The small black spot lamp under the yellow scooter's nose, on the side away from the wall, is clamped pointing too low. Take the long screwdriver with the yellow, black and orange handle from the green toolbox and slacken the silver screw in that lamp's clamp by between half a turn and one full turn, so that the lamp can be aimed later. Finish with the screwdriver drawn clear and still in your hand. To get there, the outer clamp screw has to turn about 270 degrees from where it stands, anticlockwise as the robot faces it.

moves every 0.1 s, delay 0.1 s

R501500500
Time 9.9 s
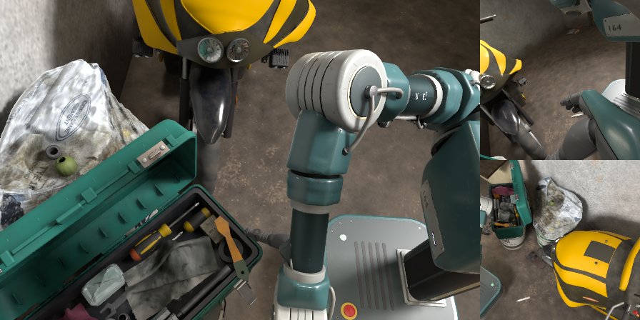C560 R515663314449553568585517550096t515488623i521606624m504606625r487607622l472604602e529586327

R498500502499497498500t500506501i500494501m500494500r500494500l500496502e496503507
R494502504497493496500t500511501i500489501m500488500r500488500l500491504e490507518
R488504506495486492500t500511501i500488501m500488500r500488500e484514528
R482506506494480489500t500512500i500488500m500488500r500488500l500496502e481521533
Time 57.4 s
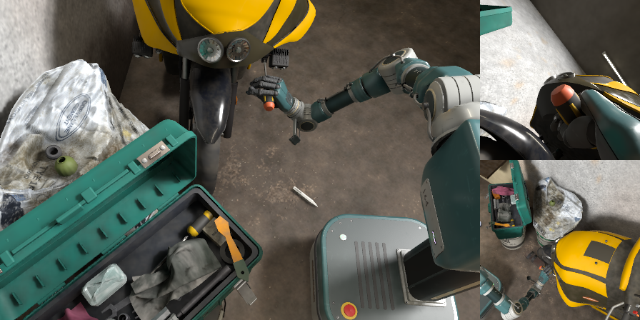C560 R506708433403489523509401488000t515560615i523547622m505540619r489546619l471548609e605681420

Ri497490496l502499500
R500497501501499502500
R501498501i498489495
Ri499488494l497500500
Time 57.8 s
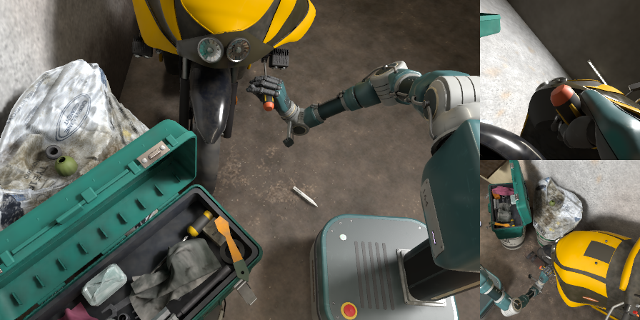C560 R506706433405479522519403488000t514559616i521548623m505539618r489546619l471548609e603684418

hold
R500500501501500495500t506512493i498489495l497501500
R500501502501500491500t507513492l503498499
R501502502501499488500
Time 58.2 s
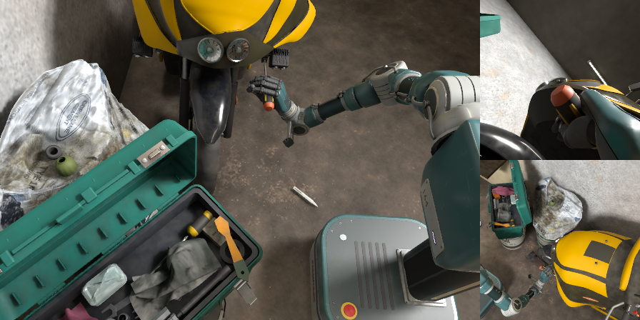C560 R506707433404482522515402488000t513559616i520545621m505538618r489546619l470550609e605682419

R501502501501499488500
R500501501501499491500t508513492l496501501
hold
Rl495501500
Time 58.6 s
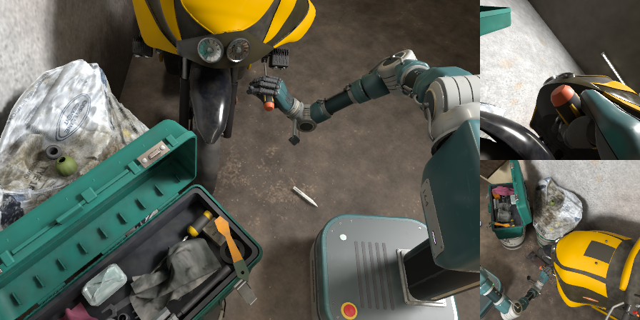C560 R506708433403495522503401488000t513559616i520545621m505538618r489546619l470549609e608677423

R501498502t507513492l503498499
hold
R500499497500500500500
R500499493501500500500t508514492l496501500
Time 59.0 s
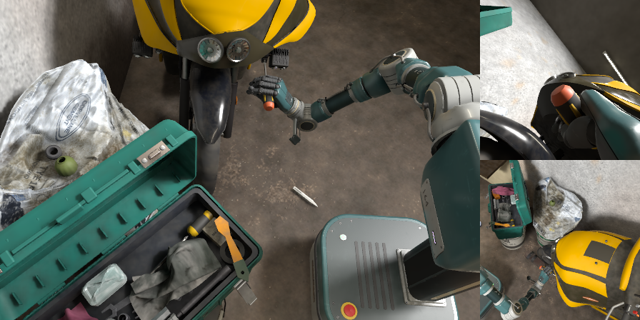C560 R506708433403495522502401488000t513559616i520545621m505538618r489546619l472548609e608677423

R505497489
R513493487
R521489488t507513492l504498500
R526486492
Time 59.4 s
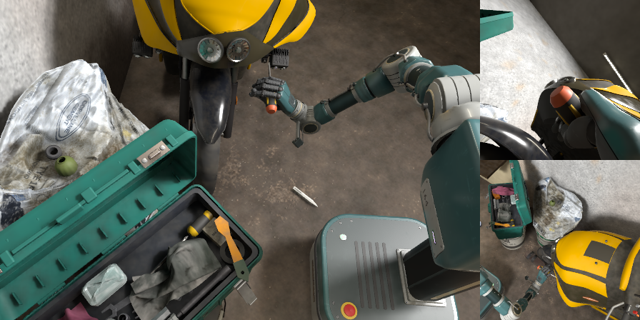C560 R509707429403495522502401487000t513559616i520545621m505538618r489546619l469550609e610676423

R523488495t508514491l497499500
R513493498t509514491l494500500
hold
hold
